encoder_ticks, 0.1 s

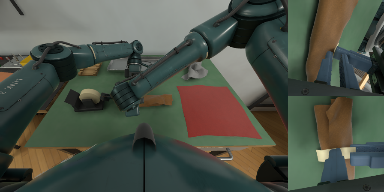R joints 109 -1 -115 116 66 -75 26, 387 45 851, 55 0 -84, 83 13 54, 0. L joints 89 6 -105 53 134 -111 -35, 420 44 866, -75 1 -66, -65 -11 75, 14. Torso joints 304. Base. Head 0 50. Camera 106 0 1228, 64 0 -77, 0 -100 0
3292,2036,741,3363,2803,1194,2340,0,3056,2115,855,2651,3567,780,1654,14,304,0,0,2048,2049,2616

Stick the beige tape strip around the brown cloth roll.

3290,2035,739,3361,2802,1196,2339,0,3053,2111,854,2642,3565,778,1650,14,304,0,0,2048,2050,2616
